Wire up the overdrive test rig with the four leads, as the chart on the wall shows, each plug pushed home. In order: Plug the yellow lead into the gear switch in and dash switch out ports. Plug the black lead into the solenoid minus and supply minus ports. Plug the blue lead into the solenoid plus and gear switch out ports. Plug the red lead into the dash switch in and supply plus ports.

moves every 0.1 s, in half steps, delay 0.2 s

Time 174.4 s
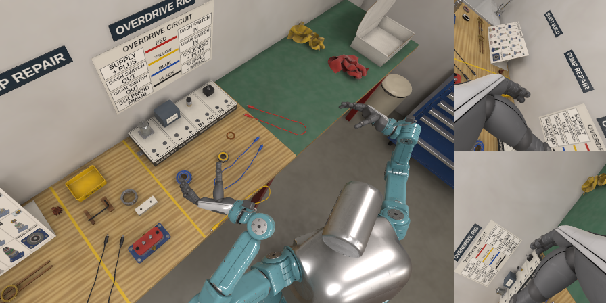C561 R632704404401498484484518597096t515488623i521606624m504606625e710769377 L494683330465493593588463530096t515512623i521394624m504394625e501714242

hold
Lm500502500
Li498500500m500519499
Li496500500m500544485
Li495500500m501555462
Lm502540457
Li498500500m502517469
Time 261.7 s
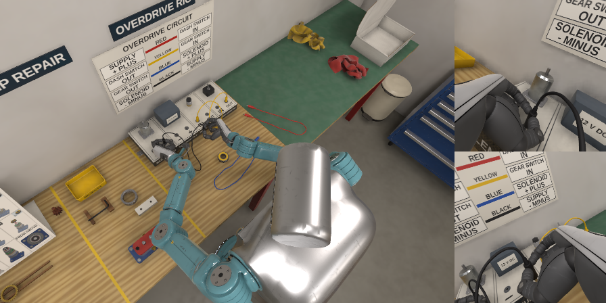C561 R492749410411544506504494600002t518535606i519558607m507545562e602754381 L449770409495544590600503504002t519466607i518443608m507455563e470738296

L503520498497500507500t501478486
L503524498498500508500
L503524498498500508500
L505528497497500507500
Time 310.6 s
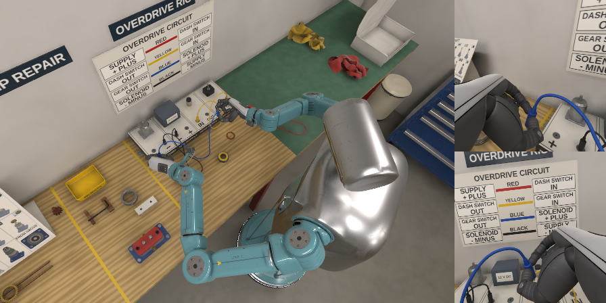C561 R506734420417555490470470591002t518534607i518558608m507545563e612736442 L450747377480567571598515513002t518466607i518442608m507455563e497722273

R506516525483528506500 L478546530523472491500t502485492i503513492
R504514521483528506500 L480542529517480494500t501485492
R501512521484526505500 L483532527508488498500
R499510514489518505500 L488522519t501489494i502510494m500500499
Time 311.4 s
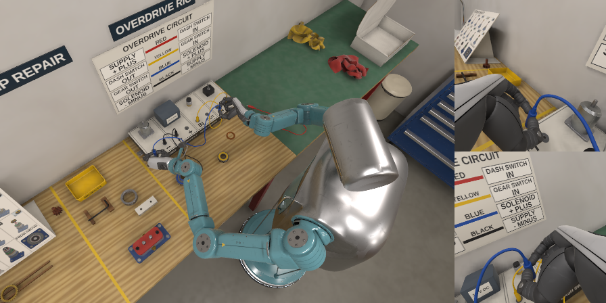C561 R508738429413548508504489599002t518534607i518558608m507545563e608743434 L442761388468556576593503537002t517466607i518442608m507455562e504733292

L500500500
L500500500502500499500
hold
hold
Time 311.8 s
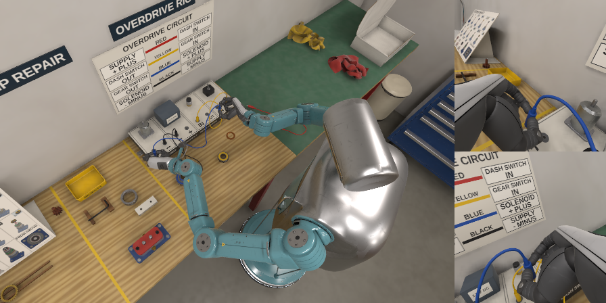C561 R508738429413548508503489599002t518534607i518558608m507545563e608743434 L442761388468556577593502537002t517465606i518442608m507455562e504733292

L498500508
L494502518
L487506532
L483514541
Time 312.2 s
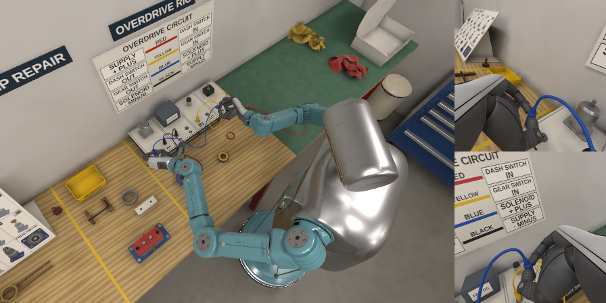C561 R508738429413548508503489599002t518534607i518558608m507545563e608743434 L442761389468555577593502537002t517465606i518442608m507455562e504733294

L483524541499498498500
L486532534t501492496i501508496m500500501
L492532521t502490495i502509495
L495528508t502489494i502510494
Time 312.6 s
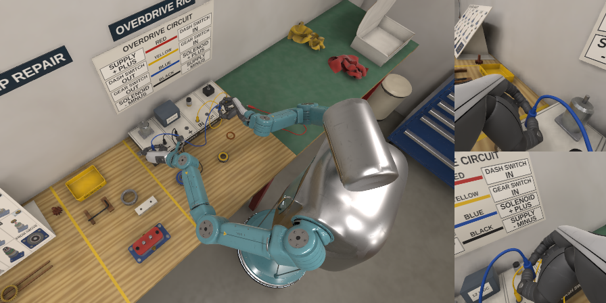C561 R508738429413548508503489599002t518534607i518558608m507545563e608743434 L439765397468556576592501538002t517465606i518442608m507455562e506732302

L500522500t501493497i501507497m500500499
L500514500
L500508500
L500506500
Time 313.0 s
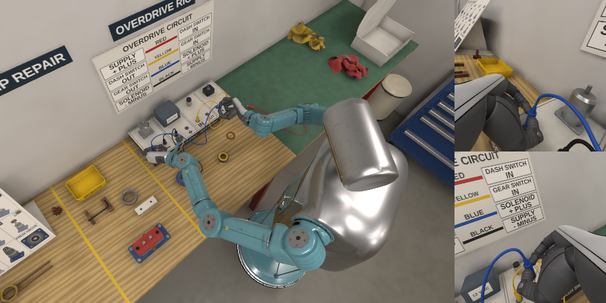C561 R508738429413548508503489599002t518534607i518558608m507545563e608743434 L438770399468556576592501538002t518466606i518442608m507455562e508733307

hold
Lt501492496i502508496m500500501
Lt501490495i502509495
Lt501489494i502510494
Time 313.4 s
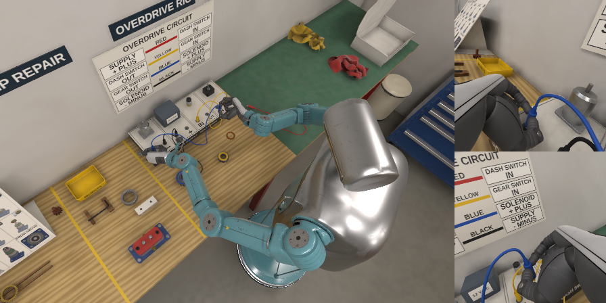C561 R508738429413548508503489599002t518534607i518558608m507545563e608743434 L438771399468556576592501538002t518465607i518442608m507455562e509733308

Lt501488493i502512493
Lt501486492i502513492
L500502500
hold
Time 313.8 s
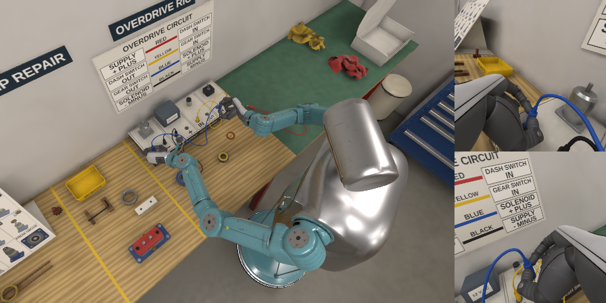C561 R508738429413548508503489599002t518534607i518558608m507545563e608743434 L438771399468556576592501538001t518465606i521443608m507455563e509733308

hold
L499506498499500503500e498496501
L499512498499500506500t502481488i500518487e499498503
R498502501 L498518497497500507500t503479487i501519486
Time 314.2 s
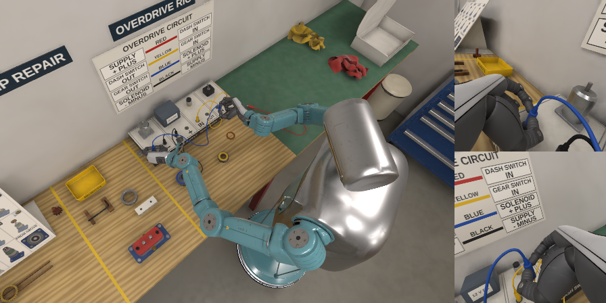C561 R508738429413548508503489599002t518534607i518558608m507545563e608743434 L438771399467556576592502538001t518465606i522443608m507455563e509733308

L498522497496500505500
L500524496496500505500
L502528496496500505500
L505526497496500505500
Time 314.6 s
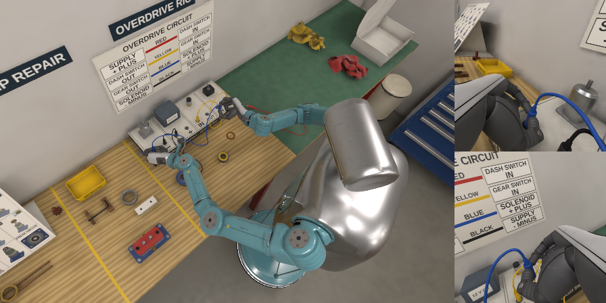C561 R508738429413548508503489599002t518534607i518558608m507545563e608743434 L438773399465556575592506538001t519465606i519442608m507455563e509733309

L505532497496500505500
hold
hold
L504528495
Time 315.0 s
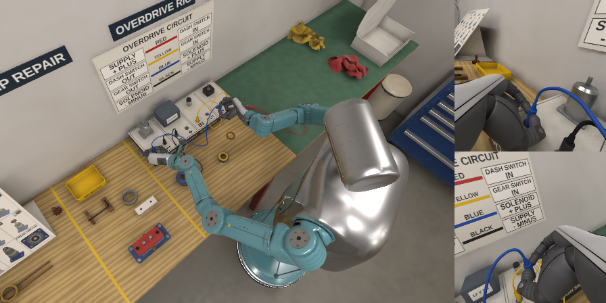C561 R508738429413548508503489599002t518534607i518558608m507545563e608743434 L438774399463555575592512537001t522464606i519442608m507455563e510733310

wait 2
L503520498499498498500t498482489i504518488
L502514499500498500500t498483490i504517489
L502508499t498484491i503516490
L501504502t498488494i502512493
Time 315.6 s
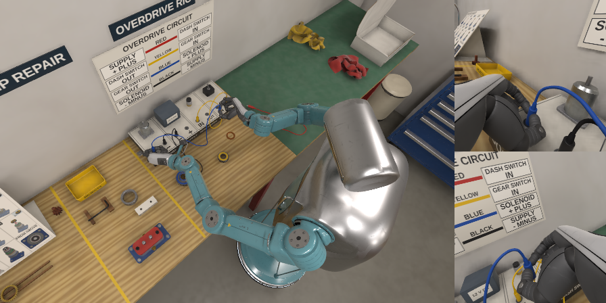C561 R508738429413548508503489599002t518534607i518558608m507545563e608743434 L438774399462555575592512538000t522464606i518442608m507455563e510734310

L501502502t499496498i501505498
Lt500501500i500499500
R500500500
Lt501502501i500498500
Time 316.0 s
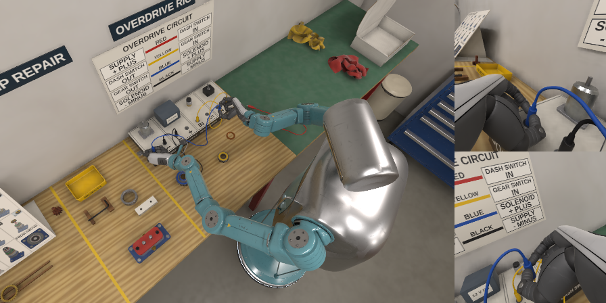C561 R508738429413548508503489599002t518534607i518558608m507545563e608743434 L438774399462555574592512538001t522465606i518441608m507455563e510734310

Lt501503501i500498500
Lt499507500i499494500m500500502
Lt497506500i499493499m500501506
Lt496504500i499495499m500502507
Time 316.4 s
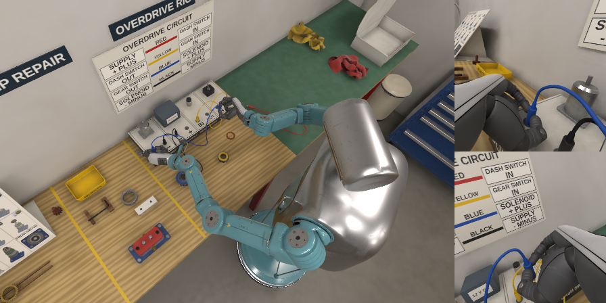C561 R508738429413548508503489599002t518534607i518558608m507545563e608743434 L438774399462555575592512538007t522468606i518438608m507455563e511734310

Lt497501500i500499500m500501507
Lt498500500m500500505
Lm500499504
Ri501494497
